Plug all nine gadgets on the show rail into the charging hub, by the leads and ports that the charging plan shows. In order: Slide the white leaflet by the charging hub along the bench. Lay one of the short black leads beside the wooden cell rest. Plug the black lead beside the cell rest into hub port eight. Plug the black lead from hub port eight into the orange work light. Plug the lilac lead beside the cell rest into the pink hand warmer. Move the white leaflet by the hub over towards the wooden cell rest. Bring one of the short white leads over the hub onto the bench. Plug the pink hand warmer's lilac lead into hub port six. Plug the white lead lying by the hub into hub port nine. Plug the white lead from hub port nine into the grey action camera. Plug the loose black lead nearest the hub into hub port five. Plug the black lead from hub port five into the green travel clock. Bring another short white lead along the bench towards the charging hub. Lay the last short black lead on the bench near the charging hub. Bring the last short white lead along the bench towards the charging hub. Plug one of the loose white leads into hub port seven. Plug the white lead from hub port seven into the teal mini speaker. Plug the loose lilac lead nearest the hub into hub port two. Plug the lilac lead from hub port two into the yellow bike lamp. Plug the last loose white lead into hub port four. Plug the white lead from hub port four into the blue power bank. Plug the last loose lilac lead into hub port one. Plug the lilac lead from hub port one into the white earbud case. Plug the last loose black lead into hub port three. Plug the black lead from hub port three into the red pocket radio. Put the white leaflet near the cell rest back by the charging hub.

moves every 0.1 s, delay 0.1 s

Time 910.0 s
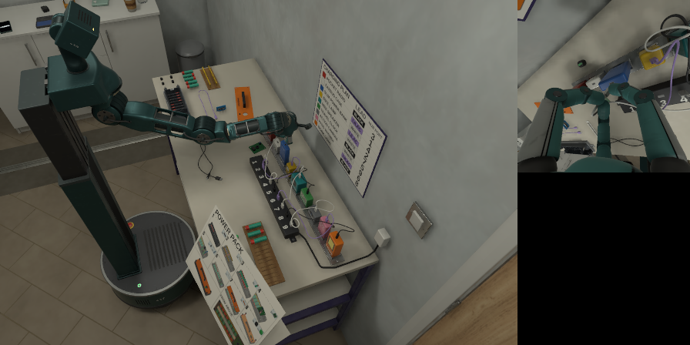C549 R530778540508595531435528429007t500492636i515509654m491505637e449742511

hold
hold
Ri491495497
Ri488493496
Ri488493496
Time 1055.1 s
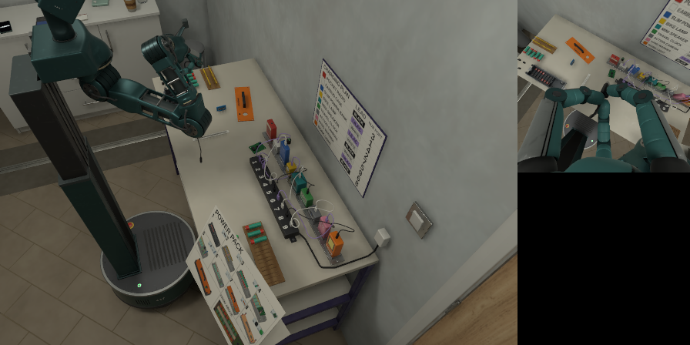C549 R444685536545576546543527414004t500491637i513507652m493504636e447708487

hold
hold
hold
hold
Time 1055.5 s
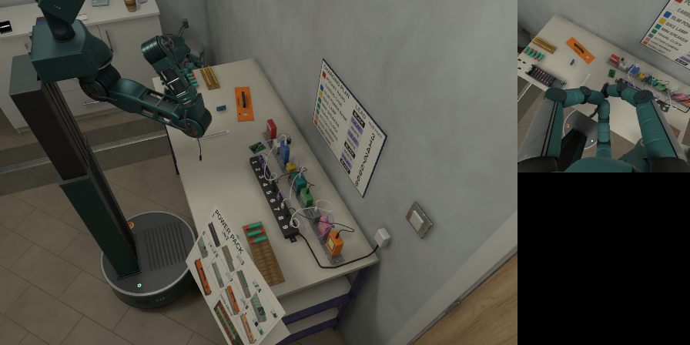C549 R444685536545576546543527414004t500492637i513507652m493504636e447708487

hold
hold
hold
hold
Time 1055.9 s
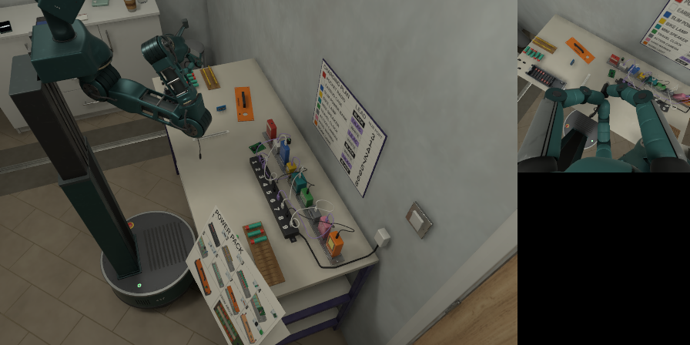C549 R444685536545576546543527414004t500492637i513507652m493504636e447708487

hold
hold
hold
hold
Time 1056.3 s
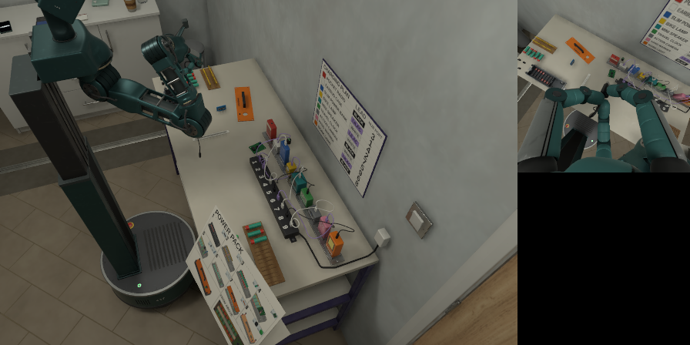C549 R444685536545576546543527414004t500492637i513507652m493504636e447708487

hold
hold
hold
hold
